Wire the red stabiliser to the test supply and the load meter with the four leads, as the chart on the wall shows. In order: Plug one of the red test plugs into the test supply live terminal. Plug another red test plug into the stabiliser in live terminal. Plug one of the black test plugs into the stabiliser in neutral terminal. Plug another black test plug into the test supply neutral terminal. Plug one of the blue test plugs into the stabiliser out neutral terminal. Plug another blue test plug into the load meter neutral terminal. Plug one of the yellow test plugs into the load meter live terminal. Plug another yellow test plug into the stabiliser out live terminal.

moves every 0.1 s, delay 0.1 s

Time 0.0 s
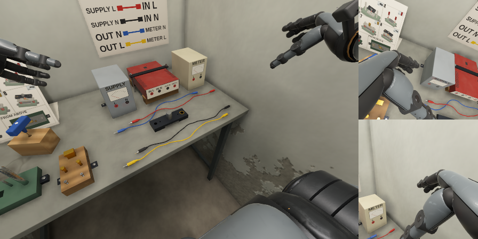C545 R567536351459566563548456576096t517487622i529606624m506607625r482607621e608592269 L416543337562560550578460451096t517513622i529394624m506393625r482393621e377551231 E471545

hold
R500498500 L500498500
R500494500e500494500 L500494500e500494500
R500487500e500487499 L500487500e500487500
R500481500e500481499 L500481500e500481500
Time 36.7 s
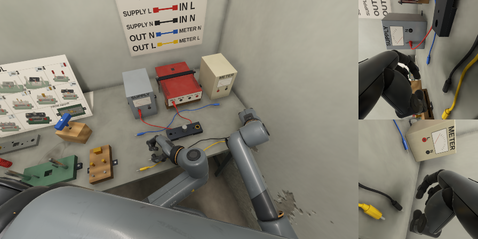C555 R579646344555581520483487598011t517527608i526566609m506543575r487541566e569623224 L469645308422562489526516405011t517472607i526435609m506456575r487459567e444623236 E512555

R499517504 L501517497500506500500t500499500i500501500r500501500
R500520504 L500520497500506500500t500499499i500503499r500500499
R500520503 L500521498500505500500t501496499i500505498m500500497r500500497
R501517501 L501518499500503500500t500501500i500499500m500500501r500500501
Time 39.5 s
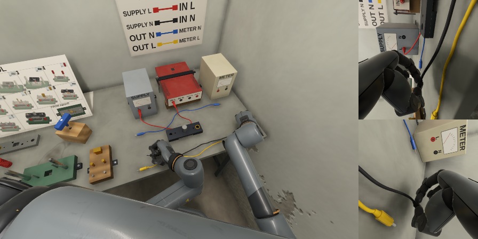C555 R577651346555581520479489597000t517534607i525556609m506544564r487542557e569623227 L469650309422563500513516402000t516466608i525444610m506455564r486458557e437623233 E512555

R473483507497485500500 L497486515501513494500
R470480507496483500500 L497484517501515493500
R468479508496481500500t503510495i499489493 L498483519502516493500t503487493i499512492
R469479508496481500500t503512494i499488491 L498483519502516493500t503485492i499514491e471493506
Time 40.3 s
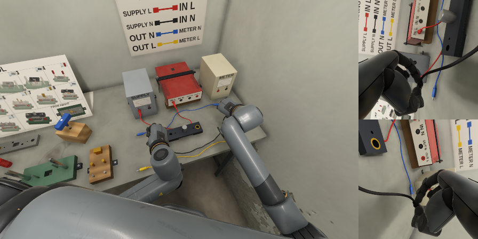C555 R551635353541583538434498575000t516534607i525556609m506545563r486543556e579618240 L468638325443576532473520406000t515465608i525444610m506455564r486458557e415617236 E512555

R470486509498481502500 L497488519501516497500
R470490508499481503500t505522488i498479484 L498492519501515499500r500499500
R471495508500482505500 L498495519501515503500
R471499508501482506500 L498499519500515506500
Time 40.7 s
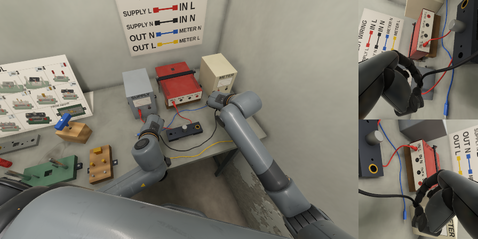C555 R538629357527585545416498554000t516534608i525556610m506545563r486543556e582615249 L468633334454577545453522415000t515465608i525444609m506455564r486457556e406612240 E512555

R471502508501482506500 L499502520500515508500
R471502508501482506500 L498503520500515509500
R471502509501482507500 L497503519500515509500
R472502509502482507500 L498502519500515508500
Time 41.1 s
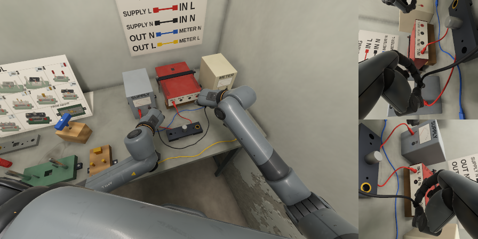C555 R526630360510586550406491533000t516534608i525556610m506545563r486543556e582612253 L467633342456572554435516426000t515465608i525444609m506455564r486457557e400609246 E512555

R472502509502483507500e495493518 L499503519500515508500e483482522
R472503508501483506500e493492519 L498503519500514509500
R474502508501484506500e493491519 L497503517500513508500
R479502507501486505500 L498502515500511506500t506480488i499519486
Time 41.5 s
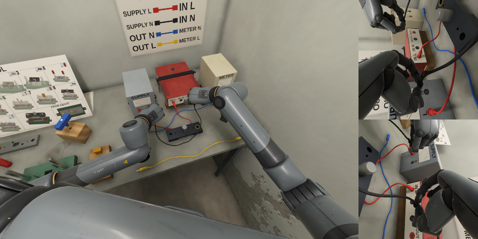C555 R511631364486584552402481504000t516534608i525556610m506545563r486543556e580608263 L466634351460566564418505443000t515465608i525444609m506455564r486457557e392600258 E512555

R485501505501490504500 L499501510500508504500t505482489i498517487
R490500503500494502500t507520488i499480484 L500500506500505503500t504486492i499513491m500500499r500500499
R496500501500497501500t506516492i499483488m500501499 Lt504490495i499510494
R499500500t505512494i499487491r500501499 L500500501500501500500
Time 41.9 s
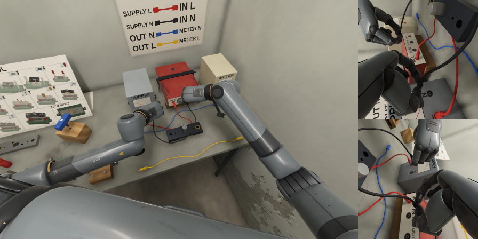C555 R505632366476583550403477492000t516534608i525556610m506545563r486543556e578606267 L466635355463563568412500452000t515465608i525444609m506455563r486457556e391597261 E512555

Rt504510495i499488492 L500500500
hold
Rm500500501r500499501
hold
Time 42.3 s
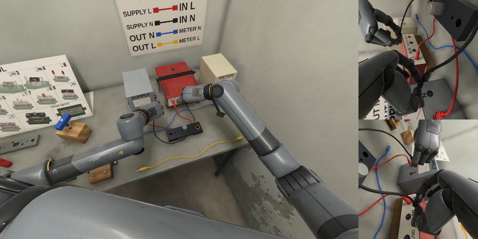C555 R505632366475583550403476491000t517534608i525556610m506546562r486544555e578606268 L466635356464563568412500453000t515465608i525444610m506455563r486457556e390596261 E512555

R500502500 L499502500
R499506500 L499505501499500500500
R499512501500499500500 L498510504499501500500
R498519503 L497515506499501500500
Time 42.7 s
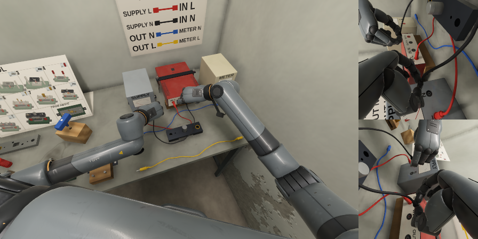C555 R505633366475583550403476491000t517534608i525555610m506546563r486543556e578606268 L466636356464564568412500453000t515465608i525444610m506455563r486457556e390597261 E512555

R497522505500499500500 L496516507499501500500
R497521505500499500500 L496513507499501499500
R497515506500499500500 L497509507
R497509507 L497505507
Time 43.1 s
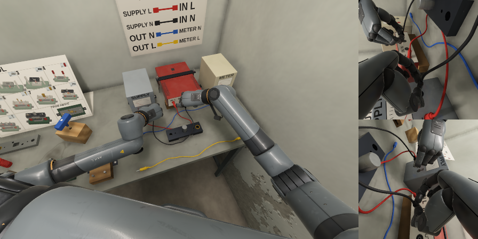C555 R504641367474583549403476489000t517534608i525555610m506546563r486543556e575606268 L464642358465565567411499454000t515465608i525444610m506455563r486457556e391597261 E512555

R497504508 L497502508
R497502508 L497500508
R497500508 L498500507
R497500508 L497500507t503489494i499511493m500500501r500500501
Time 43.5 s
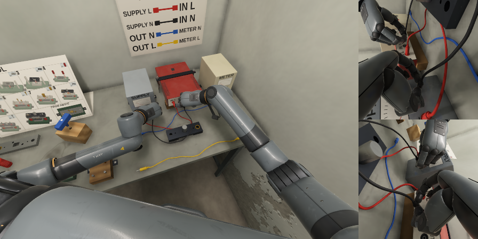C555 R502644371474583549404476489000t517534608i525555610m506546563r486543556e573605271 L463643362465565567411500455000t516466608i525444609m506455563r486457556e391598263 E512555

R498500508 L496500507t503486492i499513491
R499500507501500500500t504512494i499487491 L496500507500500501500t503484491i499515490
R499500506t504514493i499485490 L498501506t504482490i499516489
Rt504517492i499484489 Lt505480488i499518487
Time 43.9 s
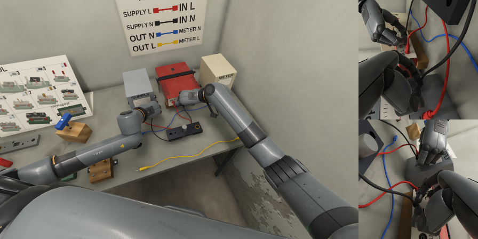C555 R501644374473583550404476488000t518534608i525555609m506546563r486543556e570603274 L462643364465565567411499455000t516466608i525444609m506455563r486457557e391597265 E512555

Rt504519490i499482487 Lt505478486i498520485
Rt505521489i499480485
Rt505523487i499479483
R501501503499500501500 L498500504500500501500
